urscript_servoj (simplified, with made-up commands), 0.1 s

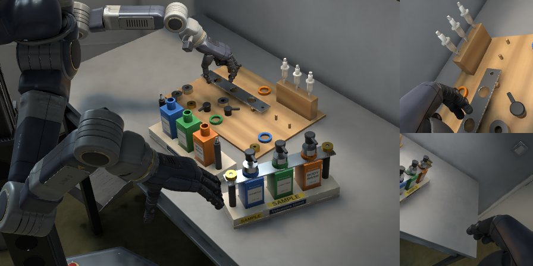R joints 106 57 -40 99 81 -108 -35, 271 -521 384, 0 0 -100, 98 20 0, 96, tips 15 -12 123, 21 106 124, 4 106 125, -13 107 122, -28 104 102. L joints 77 35 -92 88 31 -51 7, 500 265 96, 0 -1 -100, -99 15 0, 50, tips 15 -14 124, 24 -79 126, 6 -80 125, -10 -40 66, -21 -39 59. Torso joints 704. Base. Camera 212 -1287 1160, 10 77 -63, 98 -19 -7
right: servoj([1.8585, 0.9953, -0.7022, 1.7225, 1.4106, -1.8889, -0.6140])
right: rq_move(0)
right: set_thumb([0.015, -0.012, 0.123])
right: set_index([0.021, 0.106, 0.124])
right: set_middle([0.004, 0.106, 0.125])
right: set_ring([-0.013, 0.107, 0.122])
right: set_little([-0.028, 0.104, 0.102])
left: servoj([1.3365, 0.6100, -1.6017, 1.5433, 0.5434, -0.8882, 0.1210])
left: rq_move(122)
left: set_thumb([0.015, -0.014, 0.124])
left: set_index([0.024, -0.079, 0.126])
left: set_middle([0.006, -0.080, 0.125])
left: set_ring([-0.010, -0.040, 0.066])
left: set_little([-0.021, -0.039, 0.059])
set_torso([0.704])
set_base([0.000, 0.000, 0.0000])

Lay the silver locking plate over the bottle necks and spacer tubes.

left: servoj([1.2002, 0.5269, -1.4675, 1.4760, 0.2605, -0.9464, 0.4542])
left: set_middle([0.007, -0.079, 0.125])
left: set_little([-0.021, -0.040, 0.059])
